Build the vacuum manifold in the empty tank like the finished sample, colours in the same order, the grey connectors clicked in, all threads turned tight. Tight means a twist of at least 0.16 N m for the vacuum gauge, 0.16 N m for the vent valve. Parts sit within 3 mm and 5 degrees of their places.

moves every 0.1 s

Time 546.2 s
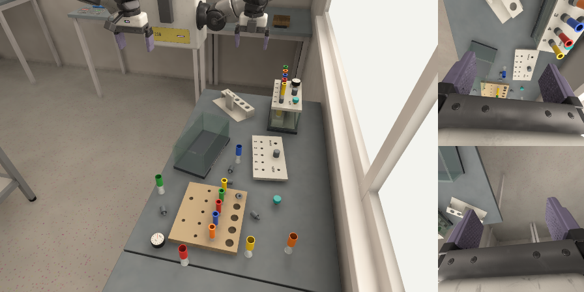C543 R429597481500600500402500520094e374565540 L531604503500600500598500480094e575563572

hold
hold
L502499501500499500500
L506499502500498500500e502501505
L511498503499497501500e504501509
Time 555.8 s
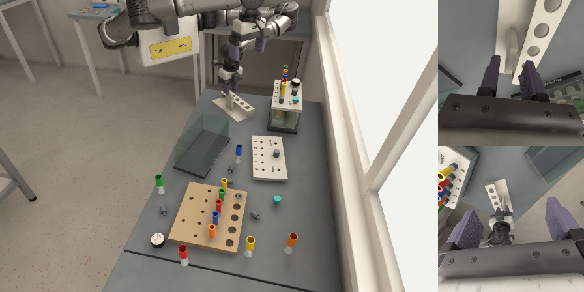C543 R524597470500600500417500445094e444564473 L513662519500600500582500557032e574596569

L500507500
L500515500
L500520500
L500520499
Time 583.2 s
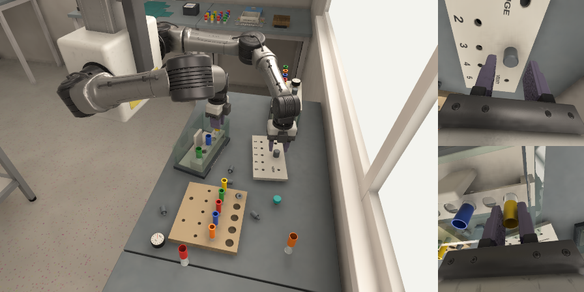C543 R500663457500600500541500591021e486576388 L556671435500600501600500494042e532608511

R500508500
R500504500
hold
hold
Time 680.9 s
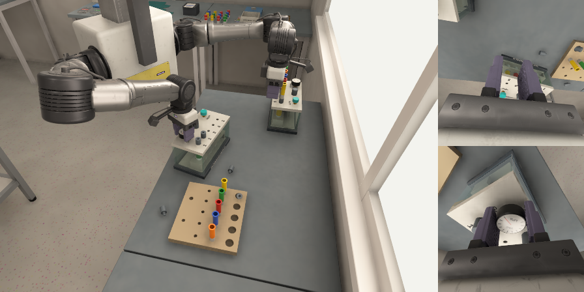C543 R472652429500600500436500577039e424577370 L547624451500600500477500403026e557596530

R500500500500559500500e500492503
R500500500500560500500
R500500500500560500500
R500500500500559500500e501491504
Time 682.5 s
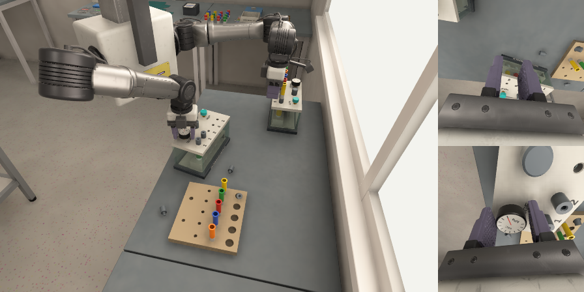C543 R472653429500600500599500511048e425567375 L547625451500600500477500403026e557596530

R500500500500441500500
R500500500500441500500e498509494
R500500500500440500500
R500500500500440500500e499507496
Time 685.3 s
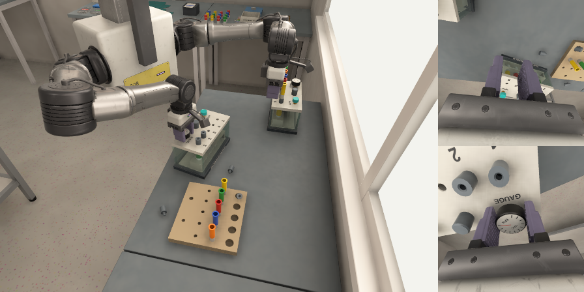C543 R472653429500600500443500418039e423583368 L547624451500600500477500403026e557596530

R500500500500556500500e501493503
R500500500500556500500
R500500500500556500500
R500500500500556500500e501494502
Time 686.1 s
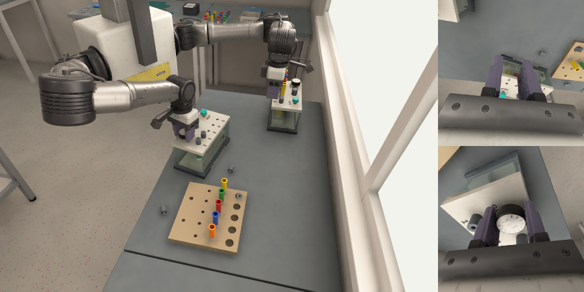C543 R472653429500600500424500565039e424578370 L547625451500600500477500403026e557596530

R500500500500556500500
R500500500500556500500e500492503
R500500500500556500500
R500500500500556500500
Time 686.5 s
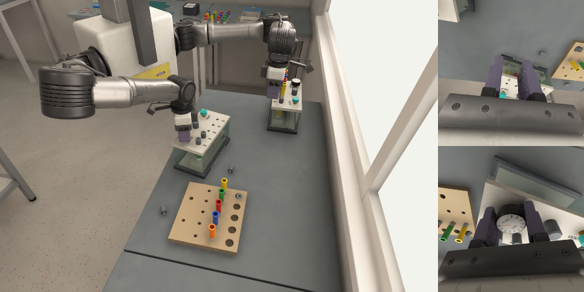C543 R472653429500600500497500600039e424575371 L547624451500600500477500403026e557597530

R500500500500556500500e501492503
R500500500500556500500
R500500500500556500500
R500500500500556500500e500491504
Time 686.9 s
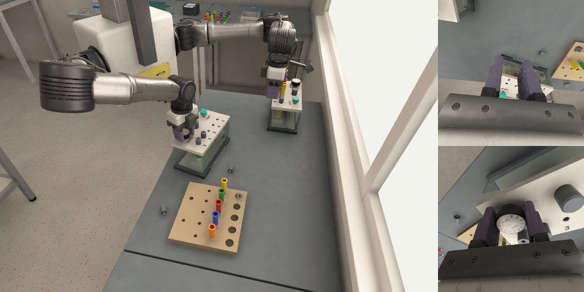C543 R472653429500600500572500570039e425572372 L547624451500600500477500403026e557596530

R500500500500556500500
R500500500500556500500
R500500500500553499497e501490505
R500500501500534500500
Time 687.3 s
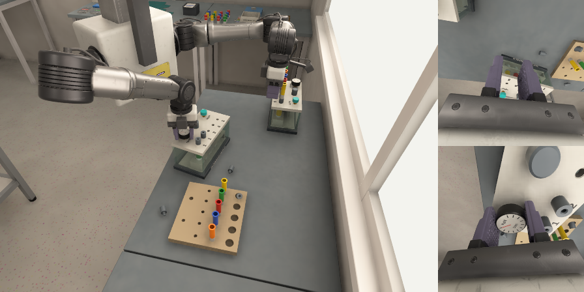C543 R472653429500600500600500501039e425568374 L547624451500600500477500403026e557596530

R500500500500513500500
hold
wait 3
R500500500500501500509
hold
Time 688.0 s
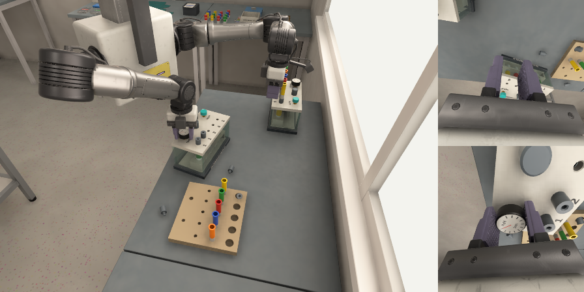C543 R472653429500600500600500497039e425568375 L547624451500600500477500403026e557596530

hold
hold
hold
hold
R500488500
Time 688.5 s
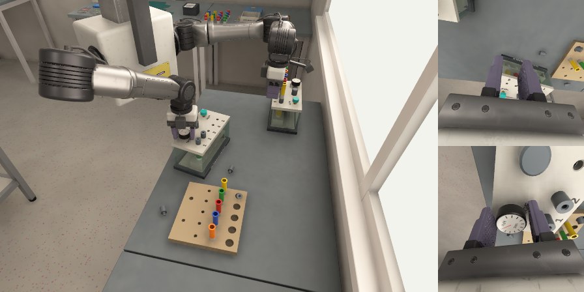C543 R472653429500600500600500496048e425568375 L547624451500600500477500403026e557596530

R501478499
R507479493
R513487487500498500477
R516494483502488500500
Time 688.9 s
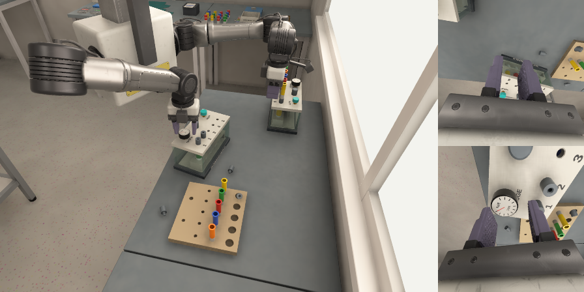C543 R475645426500600500600500497048e422565374 L547624451500600500477500403026e557596530

R516500483504477500500
R515504484505471500500
R516505484505469499500
R516505484505468498500
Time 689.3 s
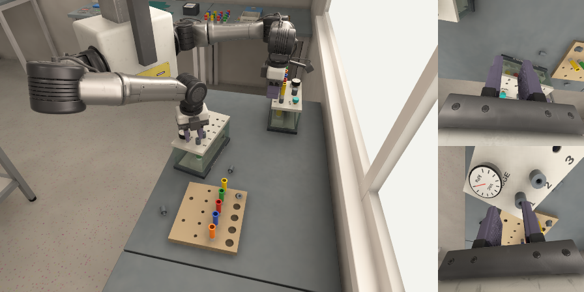C543 R482646419499600507594499535027e421573370 L547624451500600500477500403026e557596530

R516506485506468498500
R515506484506468497500e501518494
R515506484506468496500
R515506484506468496500
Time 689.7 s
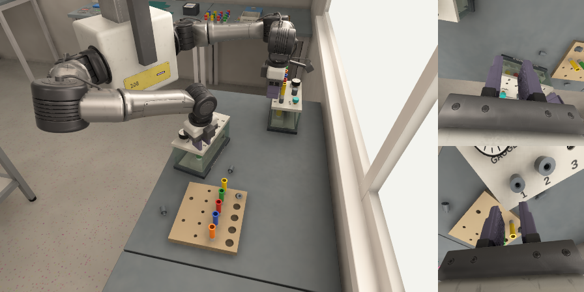C543 R489648413497599515567490574025e421581367 L547624451500600500477500403026e557596530

R516507485506469495500
R516507485506469494500
R515506485506469494500
R515506485506469494500
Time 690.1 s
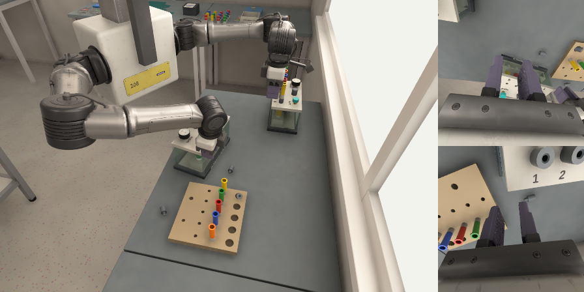C543 R495651406496597523526479594025e423591366 L547624451500600500477500403026e557596530

R516506484506469493500
R516506484506469492500
R515506484506469491500
R515507485507469491500
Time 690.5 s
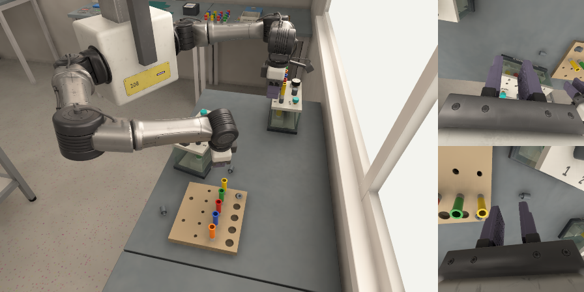C543 R502654399494595530479470593025e426599366 L547624451500600500477500403026e557596530

R515506485507470490500
R516506485507470490500
R516507484507470489500
R515509485507471488500
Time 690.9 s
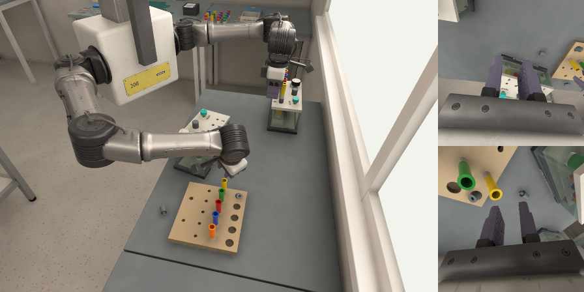C543 R509657393493592538437467570025e431606368 L547624451500600500477500403026e557596530

R515509486507471488500
R514511487507471488500
R514512487507471487500
R513514488507472486500
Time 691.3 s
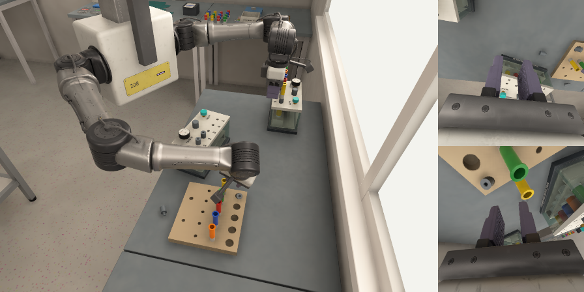C543 R515661387492589545409475533025e438613373 L547624451500600500477500403026e557596530

R512517491507472486500
R509520495507473486500
R506520499507475486500
R502517501505481489500
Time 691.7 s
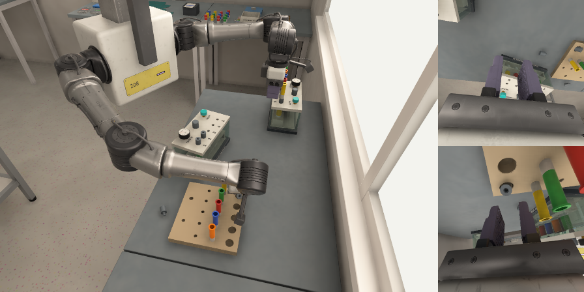C543 R519669384491585551400493493025e444620379 L547624451500600500477500403026e557596530

R500512502503488493500
R500506502502494497500
hold
hold
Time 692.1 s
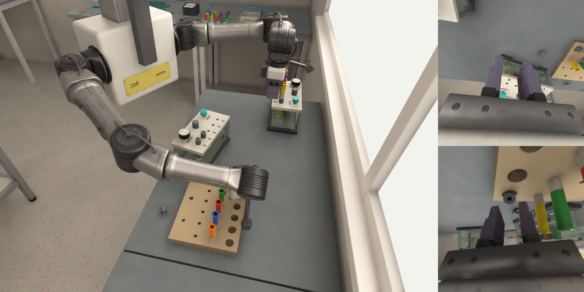C543 R519672385490584553402500481025e445622380 L547624451500600500477500403026e557596530

hold
R499502501501498500500
R499505503502496500500
R500507505502495500500
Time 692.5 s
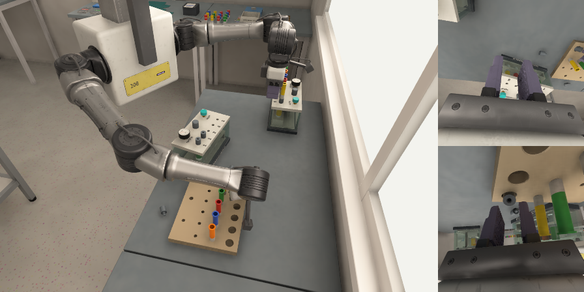C543 R519674386488583554403500477025e446623381 L547624451500600500477500403026e557596530

R499509506502496501500
R498511507
R498511507501499500500
R499506504
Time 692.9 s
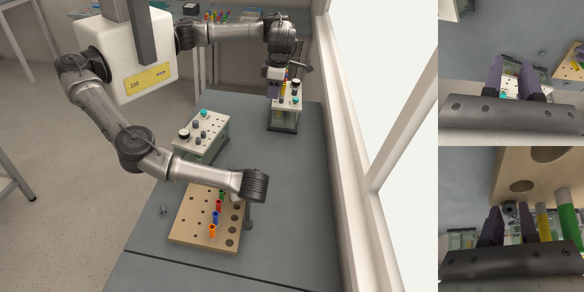C543 R518678389485582555403500474025e447626382 L547624451500600500477500403026e557596530

R500502502
hold
R500500500500500500475
hold
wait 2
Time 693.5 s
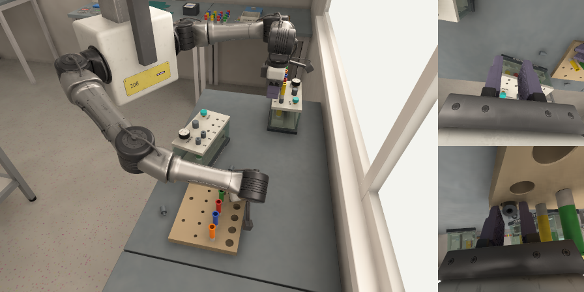C543 R518678389486582555403500474025e447626382 L547624451500600500477500403026e557596530

hold
hold
hold
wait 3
R500491497
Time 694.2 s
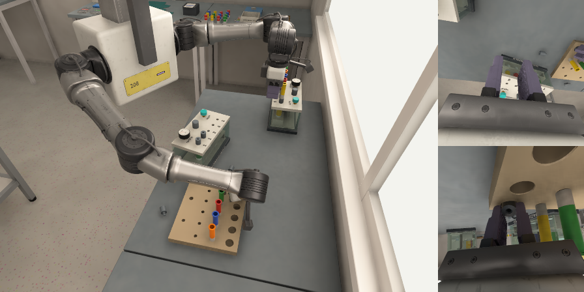C543 R518678389486582555403500474017e447626382 L547624451500600500477500403026e557596530

R501480495499499499500
R500470500496497497500e493481489
R497466509494496496500e486475483
R492467526492494495500e479476481
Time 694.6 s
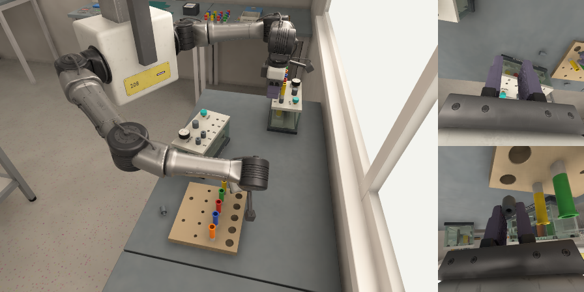C543 R518667390487585551404503471017e444619378 L547624451500600500477500403026e557596530

R487471542491492493500
R485476552490491493500
R485482556490491493500
R485484557490490494500
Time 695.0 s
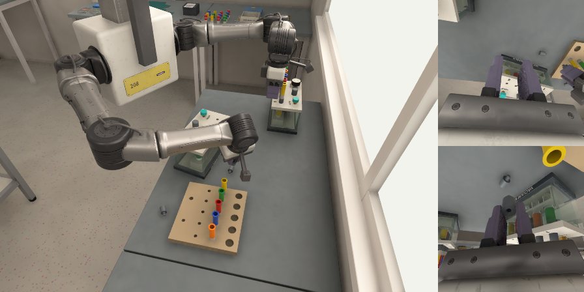C543 R512656410491593536409507458017e437611372 L547624451500600500477500403026e557596530

R485484557489490494500
R485484558489490494500
R485484558489490495500
R485484557489490496500
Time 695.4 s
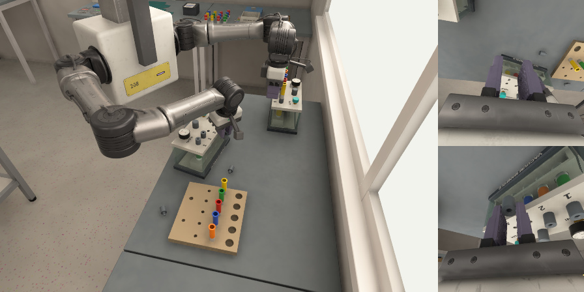C543 R505649434495598519417506444017e442603376 L547625451500600500477500403026e557596530

R485485556489490496500e527473525
R486490551490491497500
R489496543492492497500
R493503528495495498500
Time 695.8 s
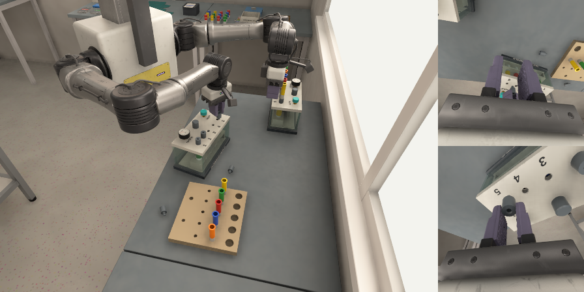C543 R499645456499600503426502433017e453593387 L547624451500600500477500403026e557597530

R497509513497497499500
R499507503
hold
hold
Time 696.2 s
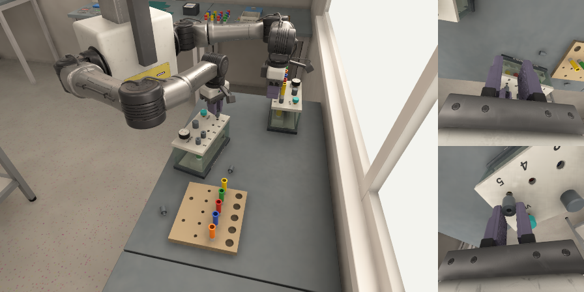C543 R498647459500600501428501431017e456594389 L547624451500600500477500403026e557597530

R500500500
R500501500
R500503500
R500505500499499500500
R499505500499492500500
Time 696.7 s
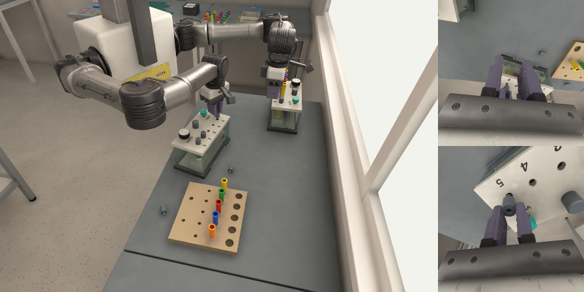C543 R498648459500600500428500431017e456594390 L547624451500600500477500403026e557597530

R499505499500485500500
R499504498500482500500
R499503498500481500500
R499503498500480500500
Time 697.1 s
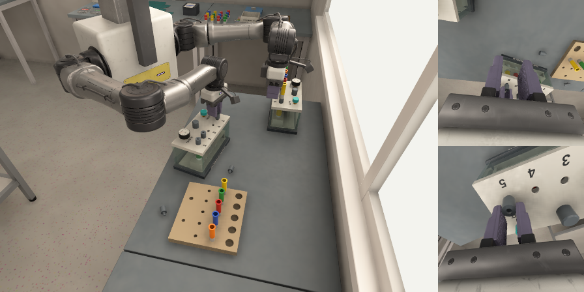C543 R497650459500600500447500415017e456596389 L547624451500600500477500403026e557597530

R499502498500481500500
R499502498500481500500
R499502498500482500500
R500501499499489500500
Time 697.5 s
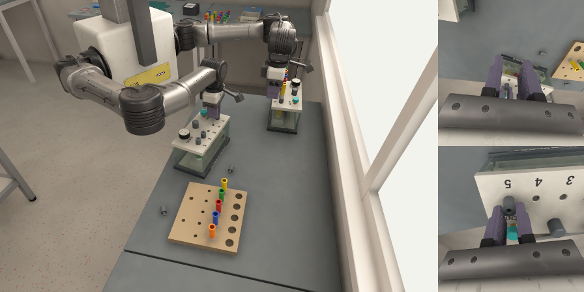C543 R497651458500600500473500404017e455598388 L547624451500600500477500403026e557597530

hold
R500500500
hold
hold
R500504500
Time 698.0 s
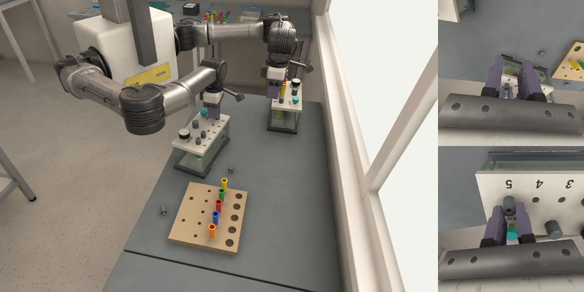C543 R497651458500600499476499403017e455597388 L547624451500600500477500403026e557597530

R500508500
R500509500
R500513500
R500516500501500501500
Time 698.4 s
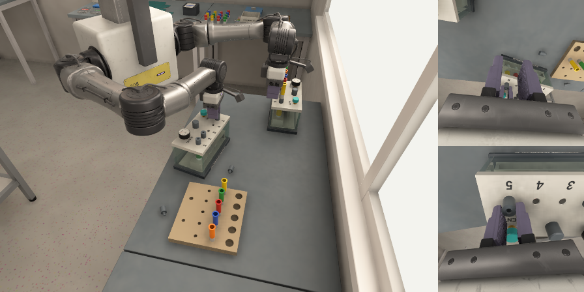C543 R497652458501600499476500403017e455598388 L547624451500600500477500403026e557597530

R499518500
R500518500500500502500
R500517500
R499510500
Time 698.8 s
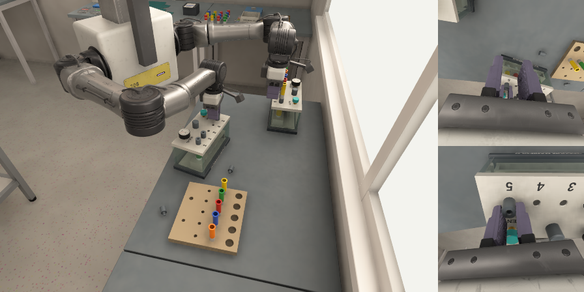C543 R497653458502600499477500403017e455598388 L547625451500600500477500403026e557597530

R499504500
R499500500
R499498500
R499497500
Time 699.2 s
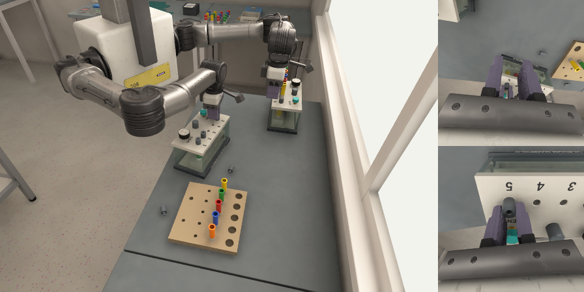C543 R497652458500600500477500403017e455599388 L547624451500600500477500403026e557597530

hold
hold
L500500500
R500499500499500500510
R500499500499500501509
